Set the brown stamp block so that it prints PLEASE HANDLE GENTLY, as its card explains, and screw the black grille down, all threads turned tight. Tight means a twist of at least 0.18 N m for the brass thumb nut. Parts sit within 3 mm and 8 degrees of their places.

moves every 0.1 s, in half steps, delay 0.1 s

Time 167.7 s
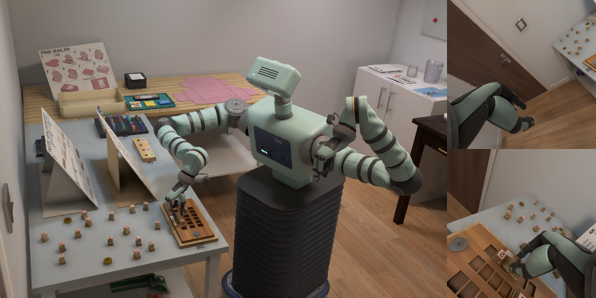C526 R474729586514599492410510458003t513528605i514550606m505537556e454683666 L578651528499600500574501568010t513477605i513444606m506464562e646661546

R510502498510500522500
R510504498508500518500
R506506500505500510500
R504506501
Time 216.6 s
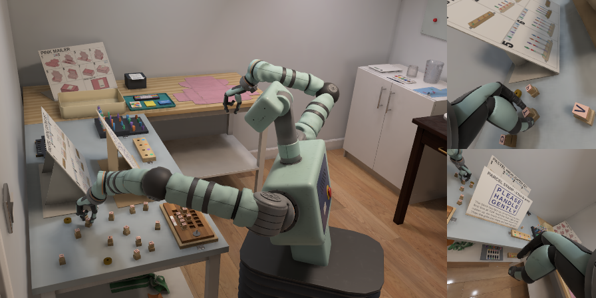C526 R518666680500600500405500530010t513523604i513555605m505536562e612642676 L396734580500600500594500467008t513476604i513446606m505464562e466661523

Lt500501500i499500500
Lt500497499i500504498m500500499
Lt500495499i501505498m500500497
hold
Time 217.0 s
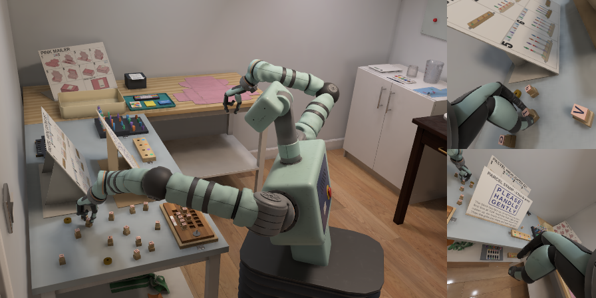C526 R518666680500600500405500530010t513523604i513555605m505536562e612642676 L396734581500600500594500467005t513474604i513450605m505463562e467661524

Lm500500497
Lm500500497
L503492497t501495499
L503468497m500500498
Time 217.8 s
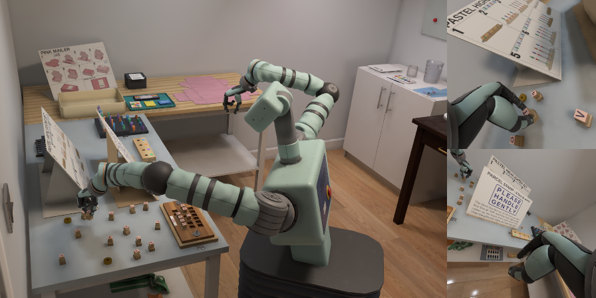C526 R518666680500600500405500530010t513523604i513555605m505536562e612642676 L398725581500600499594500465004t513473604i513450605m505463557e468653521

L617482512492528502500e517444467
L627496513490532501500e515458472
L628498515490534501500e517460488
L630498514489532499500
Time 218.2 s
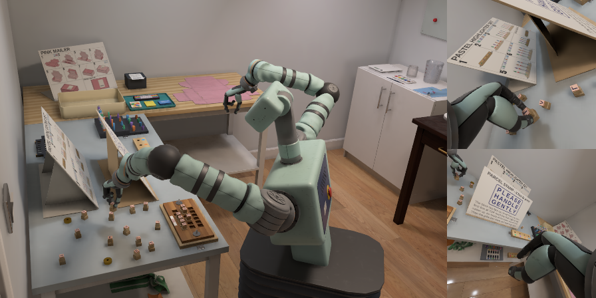C526 R519666680500600500405500530010t513523604i513555605m505536562e612642676 L421719584496600494585500447004t513473604i513450605m505463557e472639515

L632500514489532499500
L630498514489532499500
L630498514489532497500
L627500513489532497500
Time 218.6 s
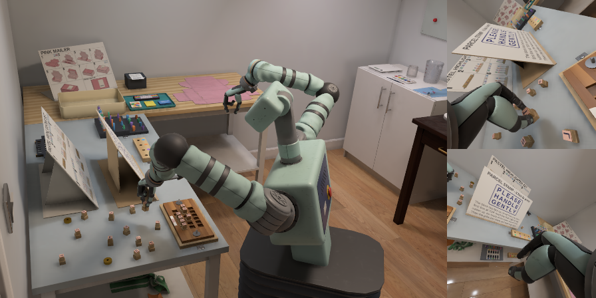C526 R518666680500600500405500530010t513523604i513555605m505536562e612642676 L449718587492599488569497428003t513473604i513450605m505463557e476630515

L621500513489530497500e524476537
L608500511489528497500e525476540
L595500509491524497500
L580500507492520496500
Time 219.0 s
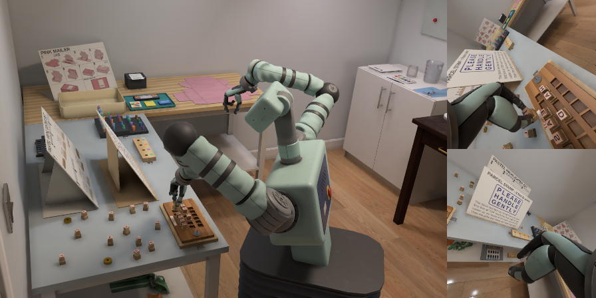C526 R518666680500600500405500530010t513523604i513555605m505536562e612642677 L474719590489598482551490415003t513473604i513451605m505463557e482625522

L564502505492516496500
L547504504495512497500
L532506503497508499500
L516504499
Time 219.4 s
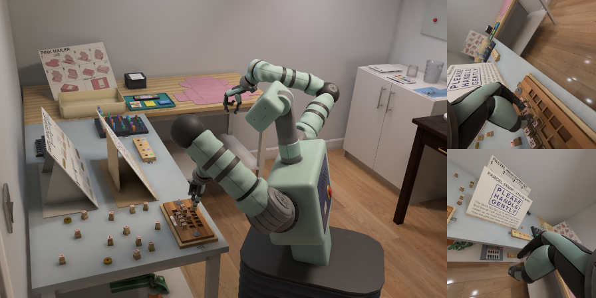C526 R518666680500600500405500530010t513523604i513555605m505536562e612642677 L489720592488597478540484410003t513473604i513451605m505463557e485623528

hold
Lt499496499i500505499m500500499
L501496497
hold
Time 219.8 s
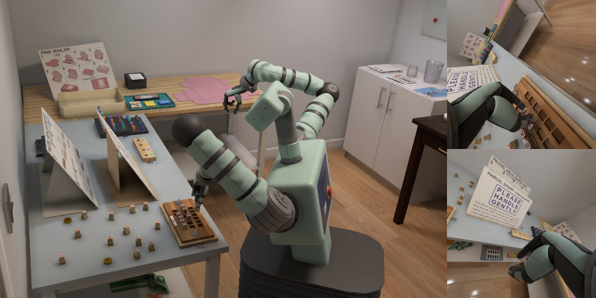C526 R518666680500600500405500530010t513523604i513555605m505536562e612642677 L490720592488597478539484409003t513472604i513451605m505463556e485623530

Lt500495499i501505499
hold
hold
hold
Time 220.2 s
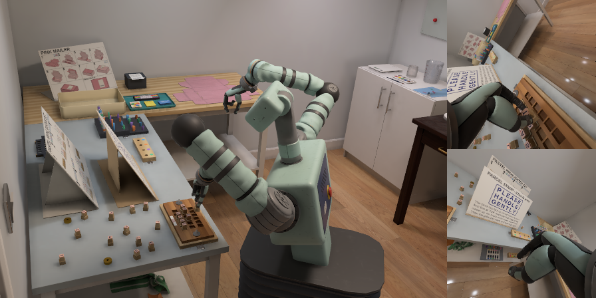C526 R518666680500600500405500530010t513523604i513555605m505536562e612642677 L491720592489597478539484409003t512473604i513451606m506463556e485623530

L499516498501496497500
L499534498503492495500
L499532498
L499522498
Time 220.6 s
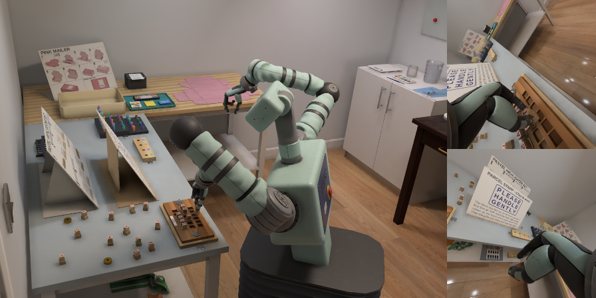C526 R519666680500600500405500530010t513523604i513555605m505536562e612642677 L490724592491597478541483410004t512473604i513450606m506463556e483626531

L501514497
L504506499
L505500503500500500500t502494498
L506498505502500499500
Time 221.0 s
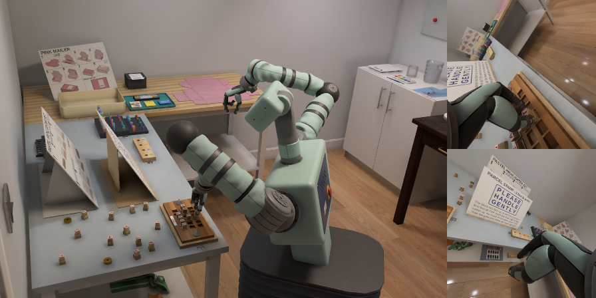C526 R518666680500600500405500530010t513523604i513555605m505536562e612642677 L490728592491597478542484411003t512473604i513450606m506463556e481629532

L503498501511500495500
L500500494519500492500
L498502486522500491500
L496502487524500490500
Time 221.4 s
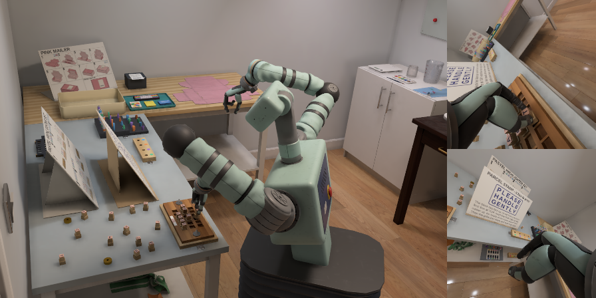C526 R519666680500600500405500530010t513523604i513555605m505536562e612642677 L491729593495599485541489410003t513473604i513450606m506463556e478632529

L496504489522500491500
L496506489519500492500
L500506492511500495500
L501504496
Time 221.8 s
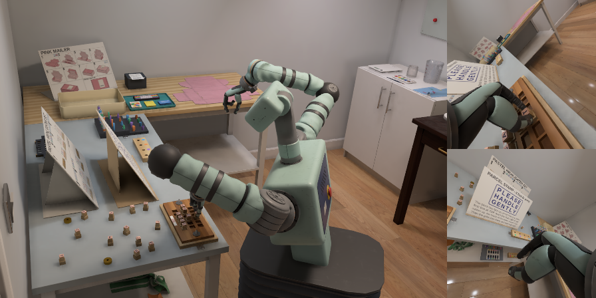C526 R518666680500600500405500530010t513523604i513555605m505536562e612642677 L490730591501600501541501409003t513473604i513450606m506463556e471641517

hold
hold
hold
hold
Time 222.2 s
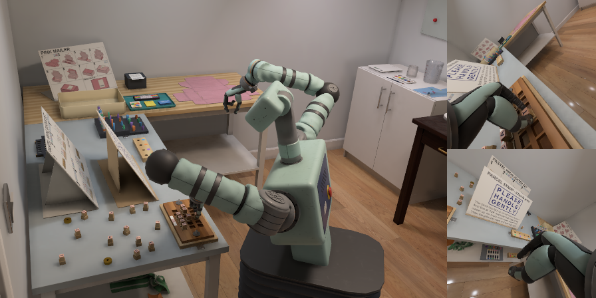C526 R519666680500600500405500530010t513523604i513555605m505536562e612642676 L490731591502600503541502409003t513473604i513450606m506463556e470643515

Lt500497500i500503499
Lt499500500i500501500
L501498497t500501500i500499500
Lt500501500i500498500
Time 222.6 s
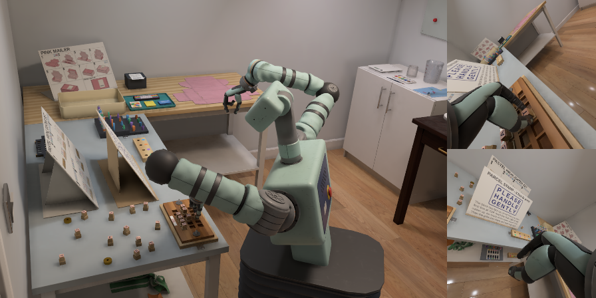C526 R518666680500600500405500530010t513523604i513555605m505536562e612642677 L490731591502600503541501409004t512474605i513450606m506463556e470643515

Lt501502500i500497500
Lt501503500i500497500
Li499496500m500500501
Lt500501500m500500502
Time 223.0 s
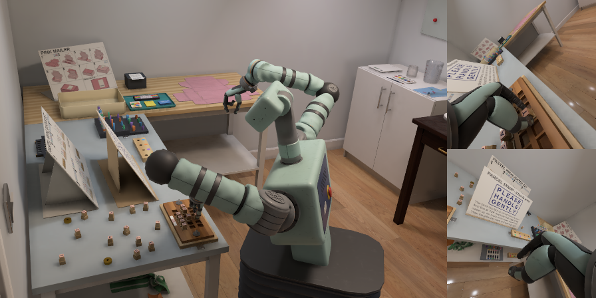C526 R518666680500600500405500530010t513523604i513555605m505536562e612642677 L490731591502600503541501409008t513476604i513447606m506463556e470643515

Lm500499503
Lm500499503
L499482498500498500500i500500499m500499503
L497456499500496500500e520454498
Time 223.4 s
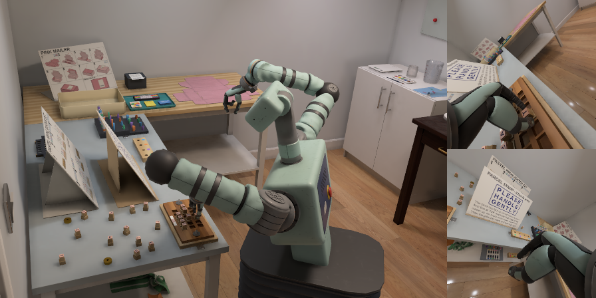C526 R518666680500600500405500530010t513523604i513555605m505536562e612642677 L490731591502600503541501409011t513477604i512444606m506463559e470643515

L474448504500478500500
L433462512498446501500m500500501
L403478519497422499500
L391490521497412499500
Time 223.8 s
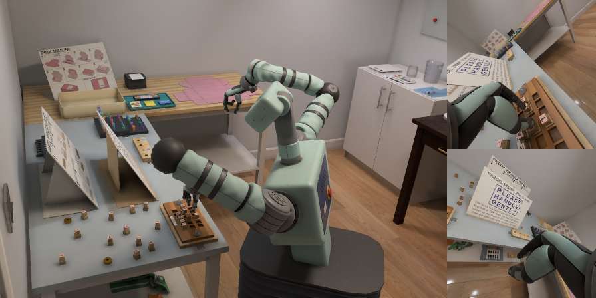C526 R519666679500600500405500530010t513523604i513555605m505536562e612642676 L482722592502600502559501419011t513477604i513444605m506462561e474634516

L386496523496408501500m500501501e524490576
L386498523497406503500e525502587
L388496522497406503500
L389498521497408503500
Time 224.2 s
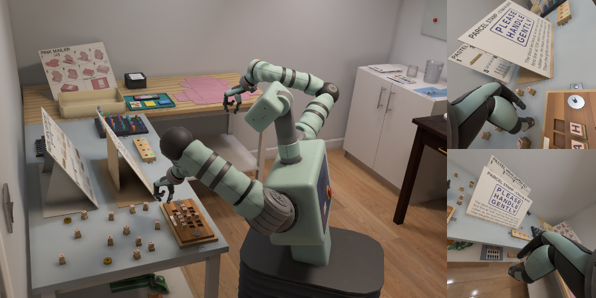C526 R518666680500600500405500530010t513523604i513555605m505536562e612642677 L457722598502600501597498475011t513477604i513444605m506463562e479633531

L398502521497416503500
L410510519499426504500
L437526513499446504500e499598559
L471546503499474502500e493584531
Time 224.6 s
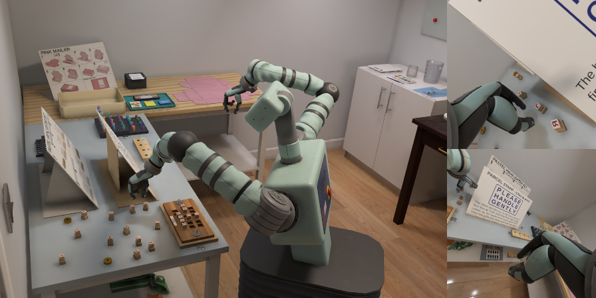C526 R518666680500600500405500530010t513523604i513555605m505536562e612642677 L434723603502600500593498538010t513477604i513444605m506463562e481645548

L491552497501490502500e494560514
L499542496e494546506
L501526497e494536500
hold
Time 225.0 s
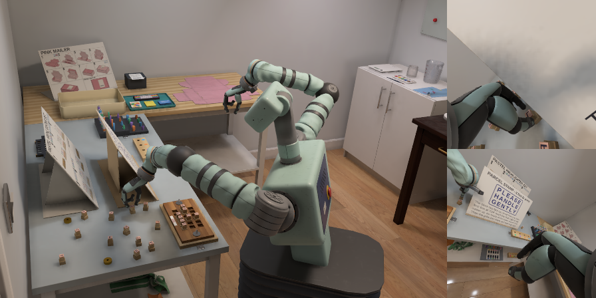C526 R518666679500600500405500530010t513523604i513555605m505536562e612642676 L430733604501600500587499549010t513477604i513444605m506463562e480659552

L503500497
hold
hold
hold
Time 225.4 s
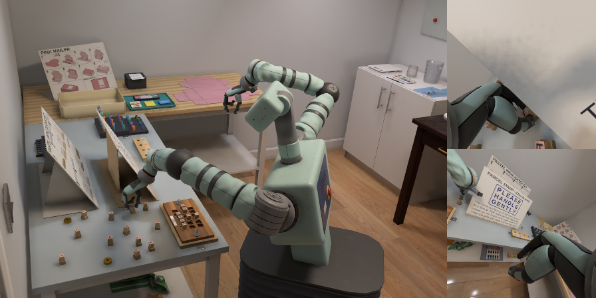C526 R518666680500600500405500530010t513523604i513555605m505536562e612642676 L430734604501600500587499549010t513477604i513444605m506463562e479660552

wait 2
Lt500495500i501504500
hold
Lt500495500i500504500
Lt500495500i500504500
Lt500499500i499500500
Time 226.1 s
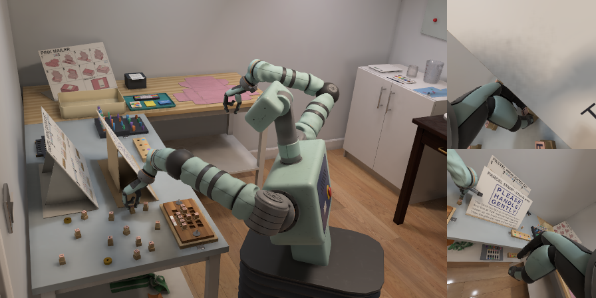C526 R518666680500600500405500530010t513523604i513555605m505536562e612642676 L430734604501600500587499549005t513473605i513448605m506463562e479660551

Lt500496499i500504499
L501482497t500495498i501505498m500500497
L501454497t500494498i501507498
L508434493498514501500
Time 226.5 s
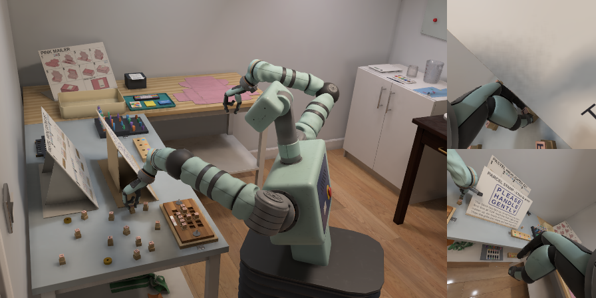C526 R518666680500600500405500530010t513523604i513555605m505536562e612642676 L430733604501600500587499549003t513472605i513448605m506463561e479660551

L524428489496538501500i501505499m500500497
L539444484496562501500
L550472480494582500500m500500497
L556490479491592499500
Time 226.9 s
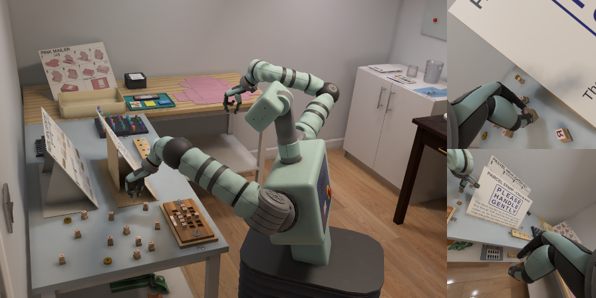C526 R519666680500600500404500530010t513523604i513555605m505536562e612642676 L435720602499600498597502524003t513471604i513449605m506463557e477646542

L556496479491594497500
L557498480492594494500
L557500480491594492500e477514419
L558498478489594493500e483514426
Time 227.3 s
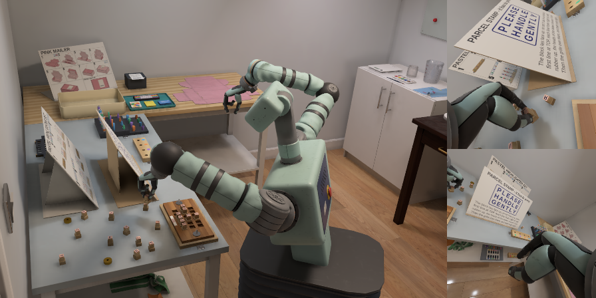C526 R518666680500600500404500530010t513523604i513555605m505536562e612642677 L447719598497600493589499455003t513471604i513449605m506463556e471642522

L558498478489594491500e487518437
L556498479490594488500
L556498479490594488500
L556500479490594486500
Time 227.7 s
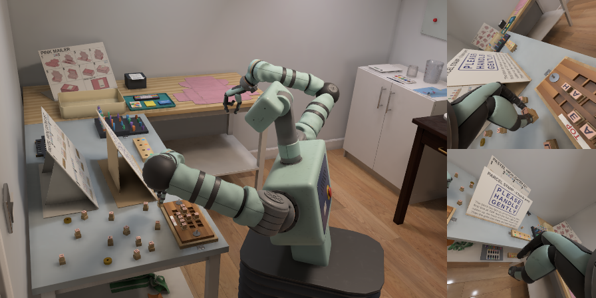C526 R518666680500600500405500530010t513523604i513555605m505536562e612642676 L459719593495599487538490408003t513471604i513449605m506463556e469645509

L555500481489594485500
L555498481489594485500
L557498480486592483500
L553500482486586483500
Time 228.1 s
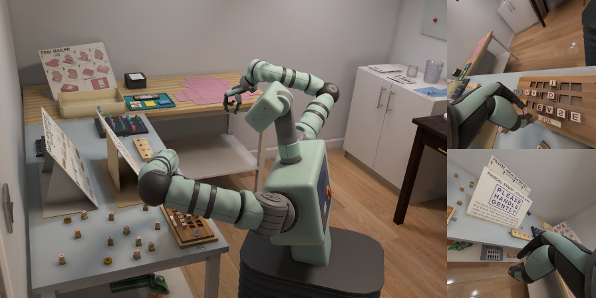C526 R518666680500600500405500530010t513523604i513555605m505536562e612642676 L471719589493598482469481407003t513471604i513449605m506463556e466654505

L547500483489576485500
L541500485490564486500
L534502487490554488500
L528504489493542490500e502510533
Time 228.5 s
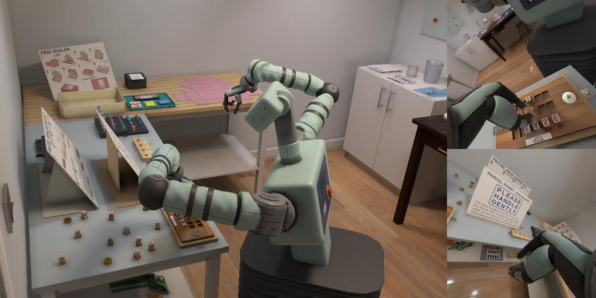C526 R518666680500600500405500530010t513523604i513555605m505536562e612642676 L481719586491597478421480442003t512471604i513449605m506463556e465661512

L520506492495530491500
L513504494496518495500
hold
hold
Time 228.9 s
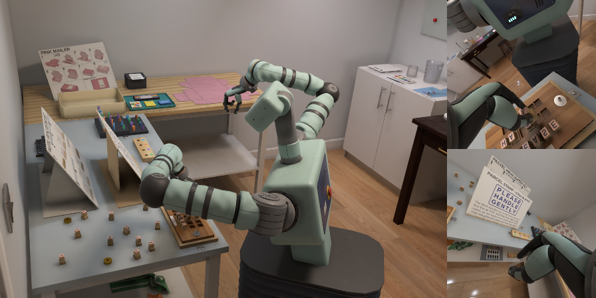C526 R518666680500600500405500530010t513523604i513555605m505536562e612642676 L485720584492597477408483463003t512471604i513449605m506463556e465662517

hold
hold
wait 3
L499516496503498495500
L498534494504498492500
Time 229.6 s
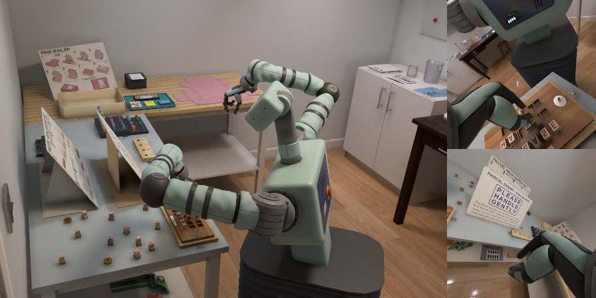C526 R518666680500600500405500530010t513523604i513555605m505536562e612642676 L486720584492597476408483464003t512471604i513449605m506463556e465662517

L499532496503498495500
L499522498t502495499
L501512497
L502506499
